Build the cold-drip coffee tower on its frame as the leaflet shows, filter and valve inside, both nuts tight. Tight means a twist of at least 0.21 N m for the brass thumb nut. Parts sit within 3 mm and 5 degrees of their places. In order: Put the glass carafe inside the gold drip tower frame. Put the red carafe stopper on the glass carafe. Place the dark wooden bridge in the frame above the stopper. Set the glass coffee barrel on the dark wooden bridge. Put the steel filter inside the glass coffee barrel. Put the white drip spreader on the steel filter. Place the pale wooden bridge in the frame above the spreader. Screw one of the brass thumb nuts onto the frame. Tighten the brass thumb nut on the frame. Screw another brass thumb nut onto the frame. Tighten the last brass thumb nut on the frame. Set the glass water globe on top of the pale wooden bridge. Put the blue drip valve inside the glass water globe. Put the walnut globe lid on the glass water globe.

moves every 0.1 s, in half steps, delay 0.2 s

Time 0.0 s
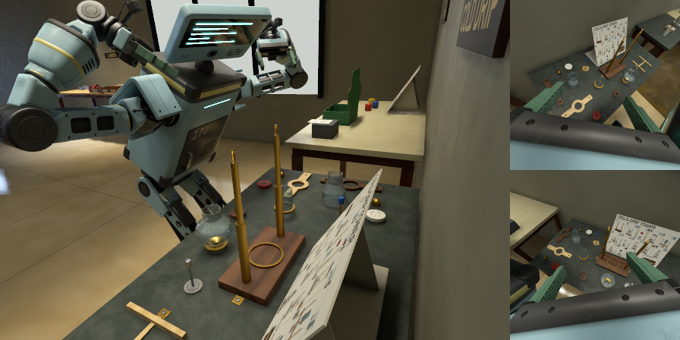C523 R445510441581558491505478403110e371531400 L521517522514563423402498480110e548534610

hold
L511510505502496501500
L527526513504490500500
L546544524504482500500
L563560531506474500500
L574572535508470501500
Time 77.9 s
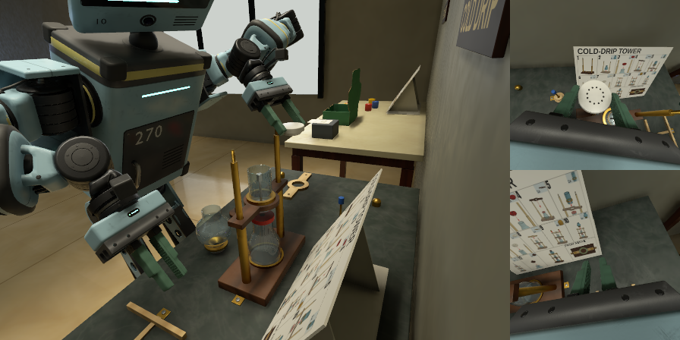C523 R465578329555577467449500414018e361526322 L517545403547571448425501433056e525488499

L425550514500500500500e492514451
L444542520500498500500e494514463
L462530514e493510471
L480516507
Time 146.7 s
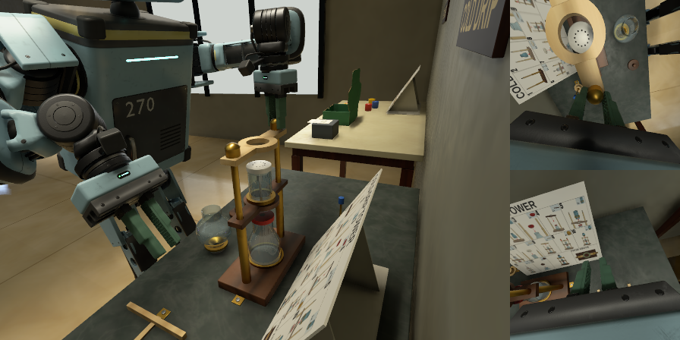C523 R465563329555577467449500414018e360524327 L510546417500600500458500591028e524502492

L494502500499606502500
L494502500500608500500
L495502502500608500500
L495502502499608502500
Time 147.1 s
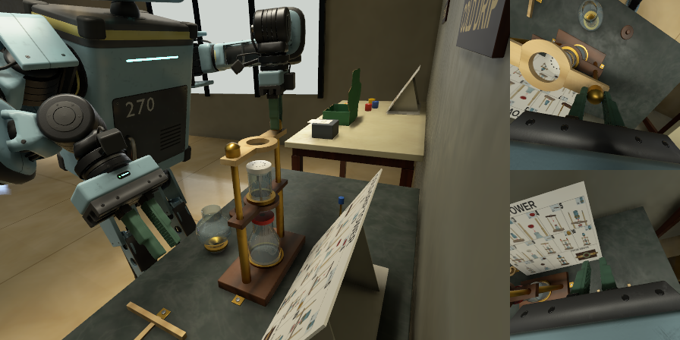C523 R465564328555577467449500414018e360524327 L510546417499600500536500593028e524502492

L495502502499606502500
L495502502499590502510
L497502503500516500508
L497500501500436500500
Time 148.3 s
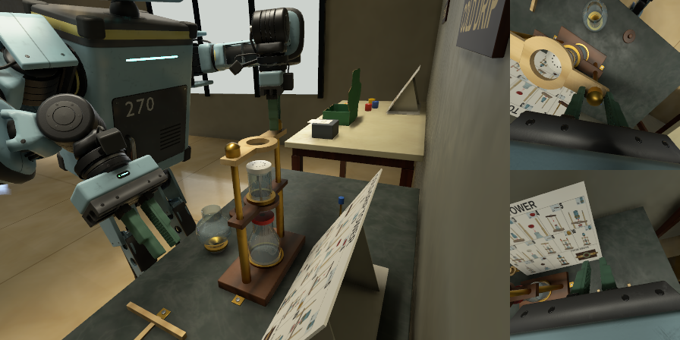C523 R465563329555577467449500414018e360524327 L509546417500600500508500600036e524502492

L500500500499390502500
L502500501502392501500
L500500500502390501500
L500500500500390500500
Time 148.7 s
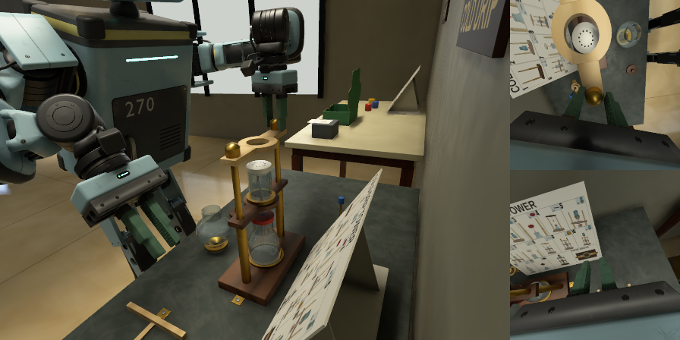C523 R465563329555577467449500414018e360524327 L509546417499600500432500573036e524501492

L500500500500390500500
L500500500502390501500e500488500
L500500500502392501500
L500500500500390500500
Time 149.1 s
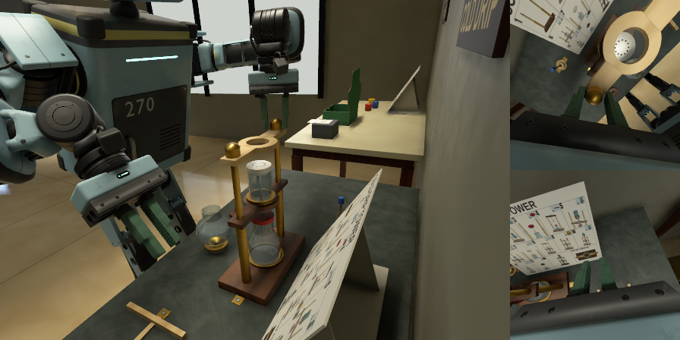C523 R465563329555577467449500414018e360524327 L509546417499600500400499500036e524501492

L500500500501390498500
L500500500502390501500
L500500500500392500500
L500500500500390500500
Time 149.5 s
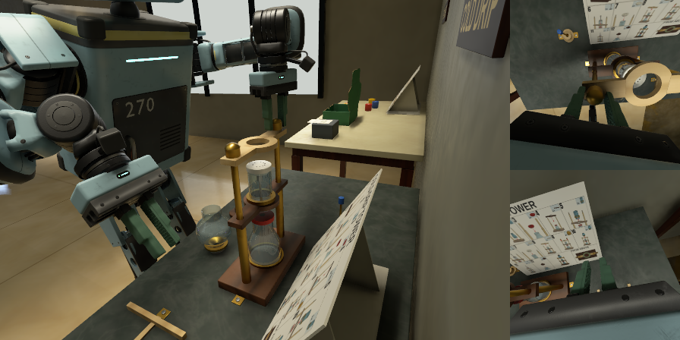C523 R465563329555577467449500414018e360524327 L509546417499600501433500426036e524499492

L500500500502390501500
L500500500502390501500
L498500499500390500500
L500500500500398500500
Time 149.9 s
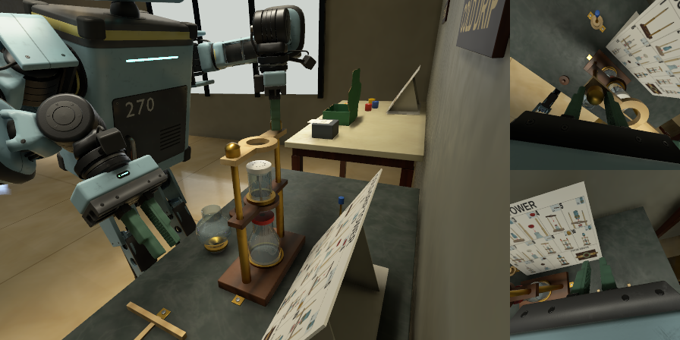C523 R465563329555577467449500414018e360524327 L510546417499600501509501400036e524498492

L500500500500430500500
L500500500500464500500e499490502
L500500500500480500500
L500500500500484500500
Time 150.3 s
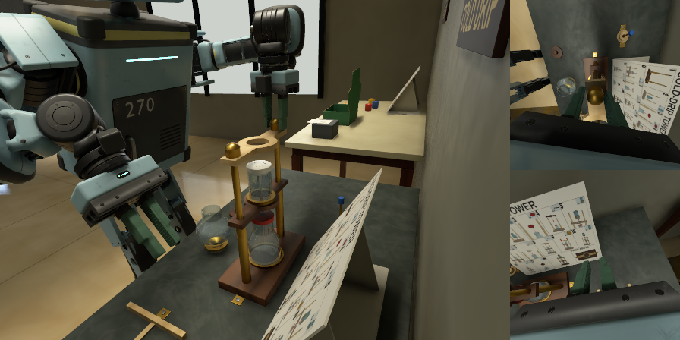C523 R465563329555577467449500414018e360524327 L509546417499600500571501430036e524498492

L500500500502484501500
L500500500502484501500
L500500500500484500500
L499500502500484500500
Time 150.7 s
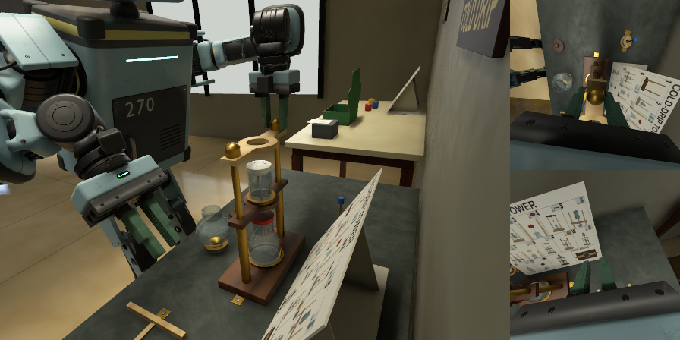C523 R465563329555577467449500414018e360524327 L509546417499600500580501441036e524496492

L499500502500484500500
L500500500500484500500
L499500497500486500500e499492502
L491502496500488500500e490440498
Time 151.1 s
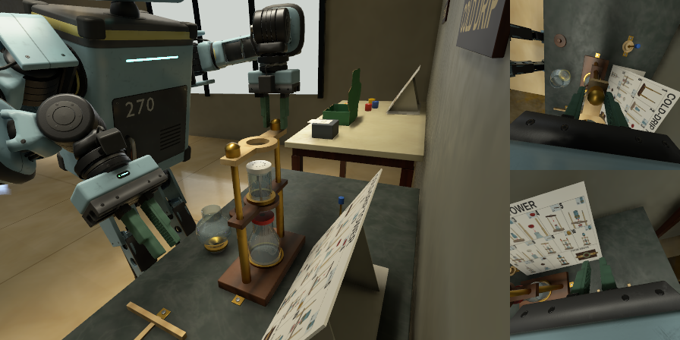C523 R465563329555577467449500414018e360524327 L509546417499600501587501451036e524496492

L494502500500486500500e475386498
L505498504500486500500e473400502
hold
hold
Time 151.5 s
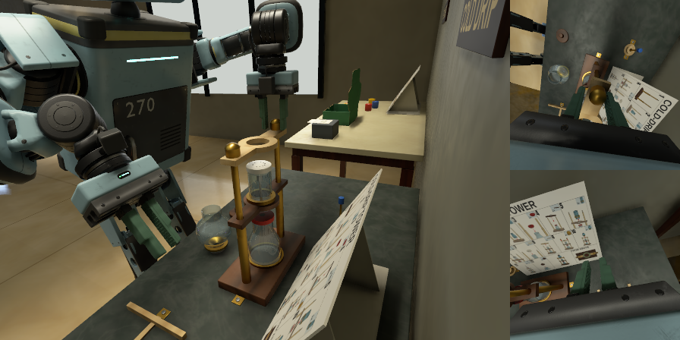C523 R465563329555577467449500414018e360524327 L509547417499600500592501461036e521484492

hold
hold
hold
L500498500500546500488
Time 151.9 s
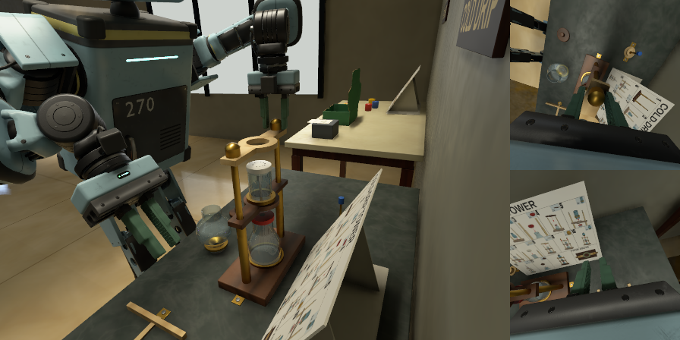C523 R465563329555577467449500414018e360524327 L509546417499600500593501464036e520478492

L501500498500592500500
L503502499498606499500
L496502500497610501500
L496502500500610500500e504514500
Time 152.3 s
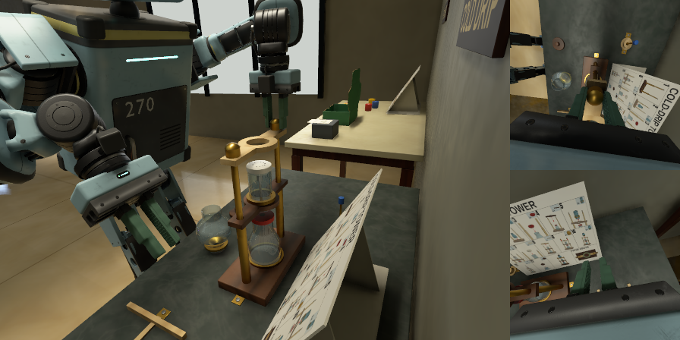C523 R465563329555577467449500414018e360524327 L510546417499600501576501435028e520480492

L496502500500610500500
L496502500499610502500
L496502500499612502500
L496502500497610501500
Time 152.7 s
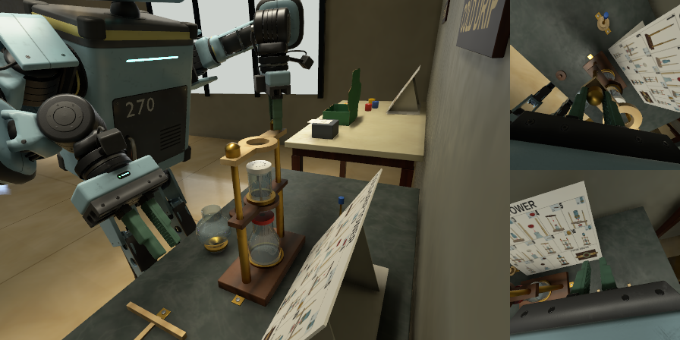C523 R465564329555577467449500414018e360524327 L510546417499600501505501400028e522484493

L496502500497612501500e504512502
L496502500497612501500
L497502501497612501500
L497500501499610502500
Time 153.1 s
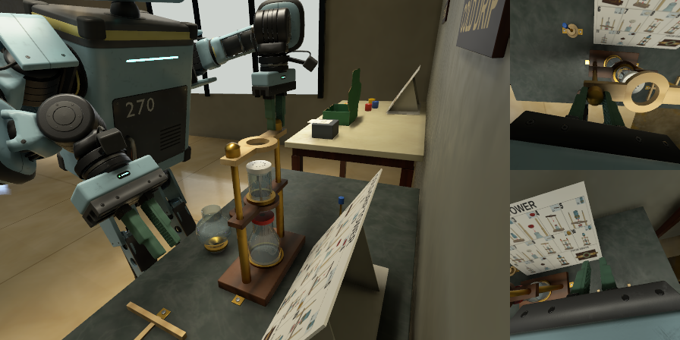C523 R465563329555577467449500414018e360524327 L510546417499600501429500429028e523487493

L497500501500610500500
L497500501498610499500
L497500501497610501500e502508501
L497500501500610500500
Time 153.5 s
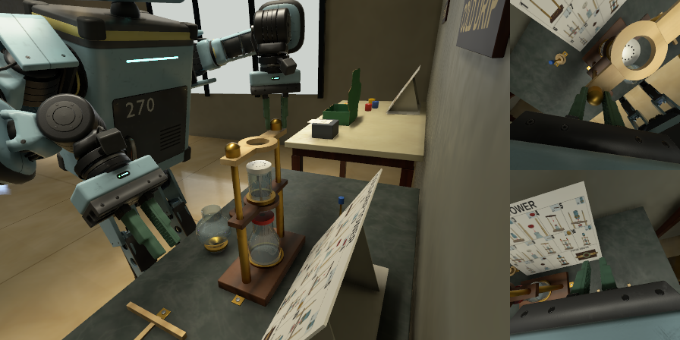C523 R465563328555577467449500414018e360524327 L510546417499600501400499504028e523490493

L497500501500610500500
L497500501500610500500
L497500501498610499500
L497500501497610501500e500506500
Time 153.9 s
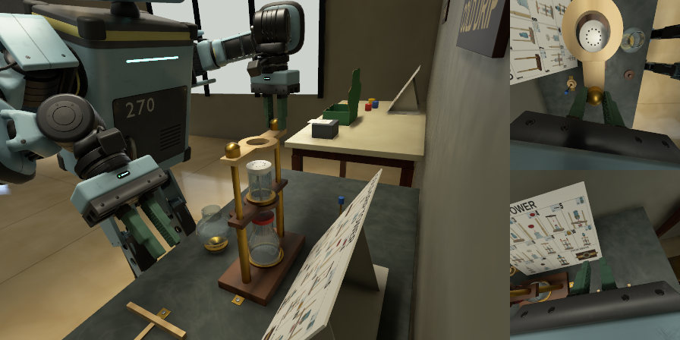C523 R465563328555577467449500414018e360524327 L510546417499600501436499577028e524493493

L497500501499610502500
L497500501500612500500
L497500501498610499500
L497500501498610499500
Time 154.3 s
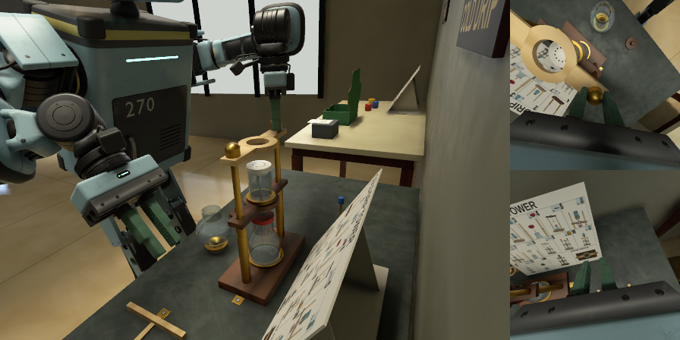C523 R465563328555577467449500414018e360524327 L510546417499600500513500599028e524495493

L497500501499610502500
L497500501499610502500e500504500
L497500501498596499510
L498500499500520500508
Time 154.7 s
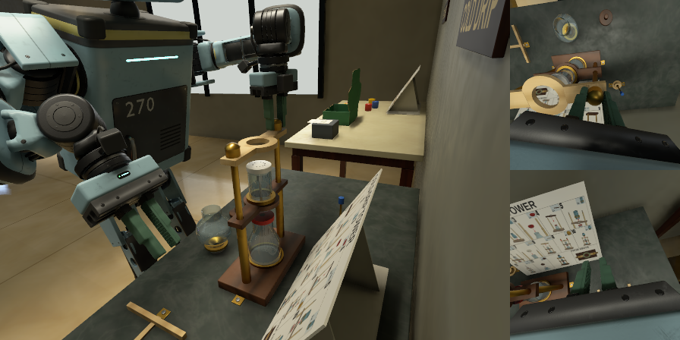C523 R465563329555577467449500414018e360524327 L510546417499600500582501558028e524497492

L498500499502436501500
L500500500500398500500
L500500500500390500500
L500500500502390501500e499488502
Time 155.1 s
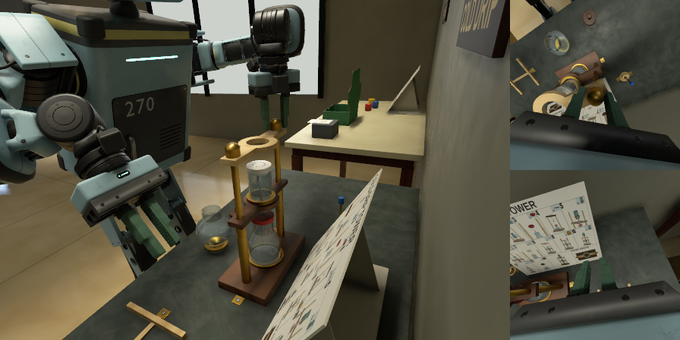C523 R465563329555577467449500414018e360524327 L509547417499600501590501544036e524497492

L500500500502390501500
L500500500500390500500
L500500500500390500500
L500500500502392501500
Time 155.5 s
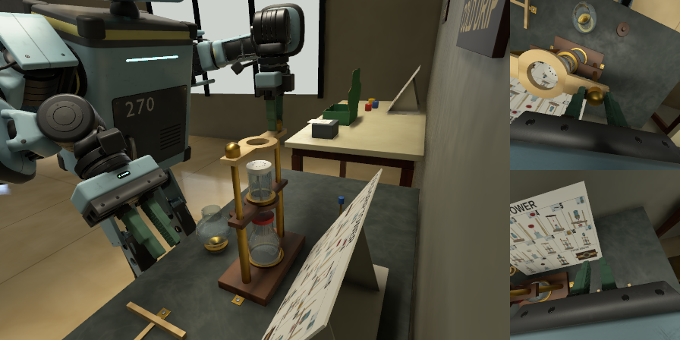C523 R465563329555577467449500414018e360524327 L509547417499600501529500596036e524495492

L500500500502390501500e498486499
L500500500500390500500
L500500500500390500500
L500500500502390501500
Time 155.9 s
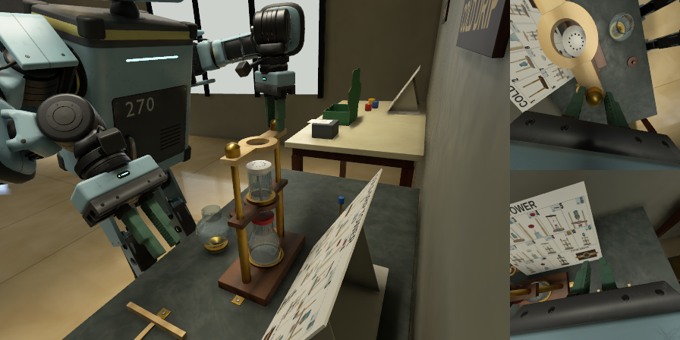C523 R465563329555577467449500414018e360524327 L509547417499600501449499586036e524493492

L500500500502390501500
L500500500500392500500e497484501
L500500500501390498500
L499500502502390501500
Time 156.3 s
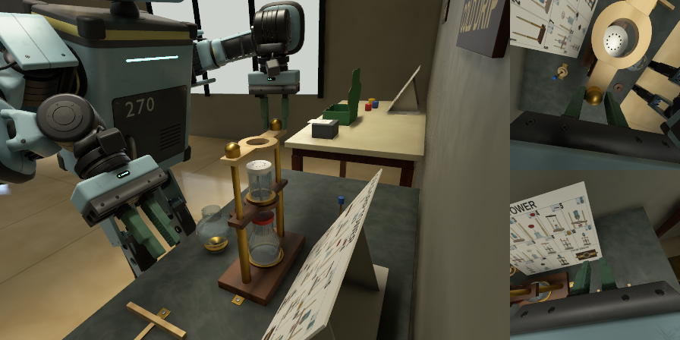C523 R465563329555577467449500414018e360524327 L509547417498600501402498521036e523492493

L498500499502390501500
L500500500502390501500
L500500500500390500500e496480500
L500500500500390500500
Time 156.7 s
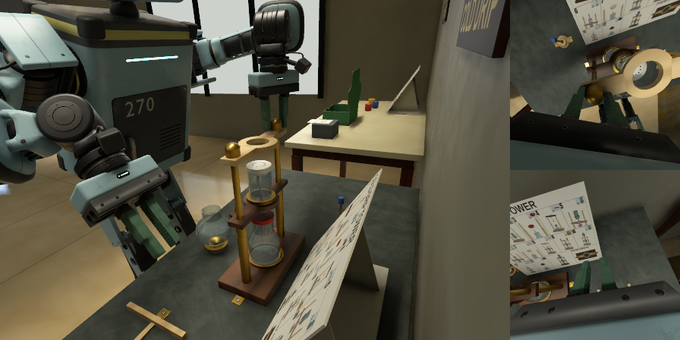C523 R465563329555577467449500414018e360524327 L509547417498600501419499441036e523489493

L500500500502390501500
L500500500502390501500
L500500500502390501500
L500500500502392501500
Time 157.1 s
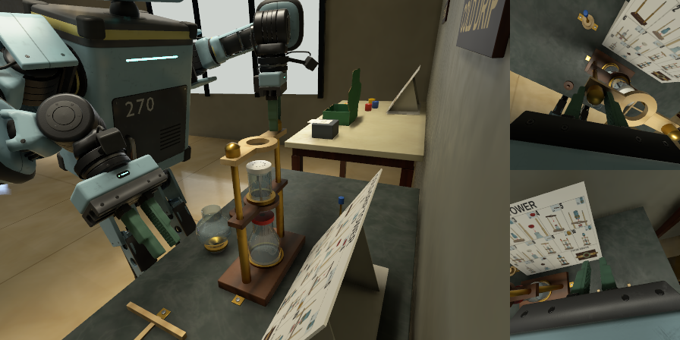C523 R465563329555577467449500414018e360524327 L509547417498600500488500401036e522485493

L500500500503390499500e493478497
L498500499503390499500
L500500500502398501500
L500500500500438500500
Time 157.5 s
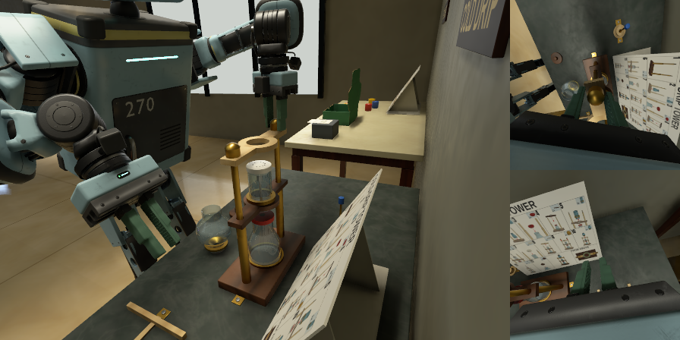C523 R465563329555577467449500414018e360524327 L509547417498600500565501424036e521481493

L502498501500478500500
hold
L500500500500500500500
hold
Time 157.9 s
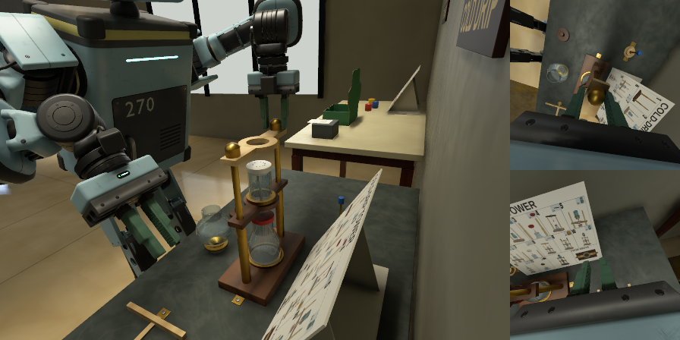C523 R465563329555577467449500414018e360524327 L509547417499600500593501464036e520479492

hold
L500500500500546500488
L500500500498592499500
L497502501499610502500
L497502501500612500500e504514500
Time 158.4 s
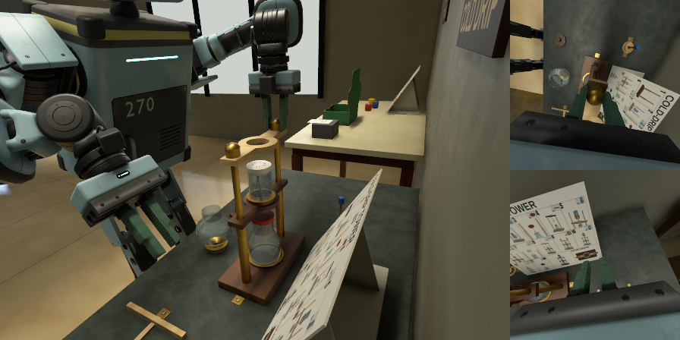C523 R465563328555577467449500414018e360524327 L510547417499600500583501444028e520480492

L497502501498610499500
L497502501498610499500
L497500501499610502500
L497500501499612502500
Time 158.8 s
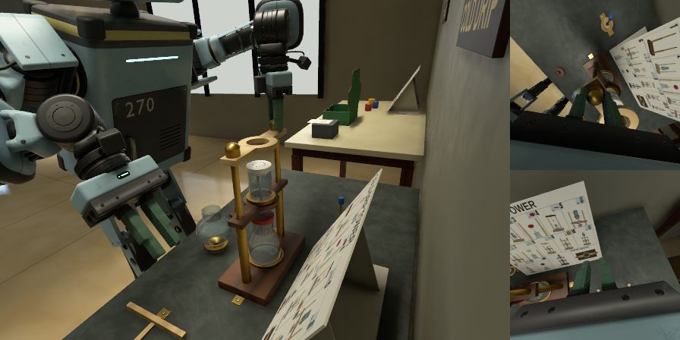C523 R465564328555577467449500414018e360524327 L510547417499600500515500401028e521483493

L497500501498610499500
L497500501498610499500e502510501
L497500501497610501500
L497500501499612502500
